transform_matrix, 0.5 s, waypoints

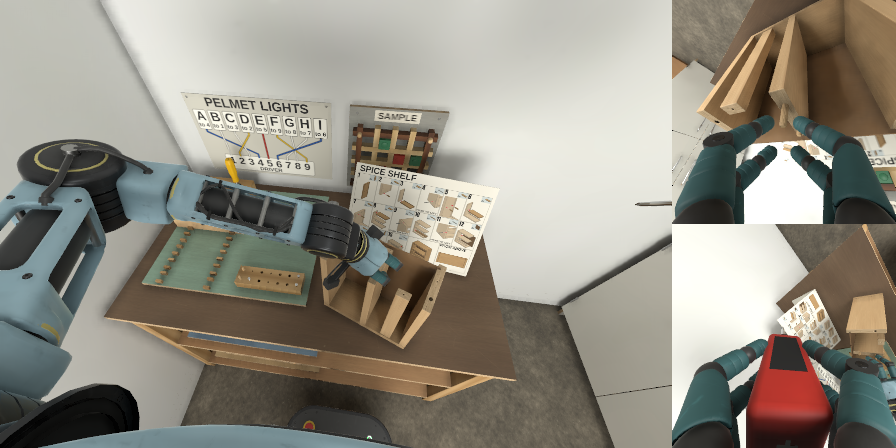R 366 -401 628, 63 1 -78, -60 65 -48, 33, tips 20 -23 130, 19 26 130, -19 23 130, -19 -25 131. L 426 -47 319, 32 -45 -83, 72 69 -10, 19, tips 18 17 131, 19 -18 132, -19 -15 131, -19 15 131. Base. Head 8 52. Camera 128 8 816, 61 9 -79, 14 -99 0
right matrix: -0.500 -0.596 0.628 0.366 -0.763 0.646 0.006 -0.401 -0.409 -0.477 -0.778 0.628; gripper: 0.033; thumb: 0.020 -0.023 0.130; index: 0.019 0.026 0.130; middle: -0.019 0.023 0.130; ring: -0.019 -0.025 0.131
left matrix: -0.621 0.716 0.318 0.426 0.564 0.690 -0.453 -0.047 -0.544 -0.102 -0.833 0.319; gripper: 0.019; thumb: 0.018 0.017 0.131; index: 0.019 -0.018 0.132; middle: -0.019 -0.015 0.131; ring: -0.019 0.015 0.131
base: 0.000 0.000 0.000
head: 0.139 0.906

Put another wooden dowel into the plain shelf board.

right matrix: -0.500 -0.596 0.629 0.365 -0.764 0.645 0.005 -0.400 -0.409 -0.478 -0.778 0.629; gripper: 0.019; thumb: 0.019 0.013 0.110; index: 0.018 -0.029 0.084; middle: -0.020 -0.028 0.089; ring: -0.020 0.029 0.086
left matrix: -0.559 0.743 0.369 0.427 0.546 0.664 -0.511 -0.045 -0.625 -0.084 -0.776 0.340; gripper: 0.017; thumb: 0.018 0.017 0.132; index: 0.019 -0.017 0.132; middle: -0.019 -0.016 0.131; ring: -0.019 0.016 0.131
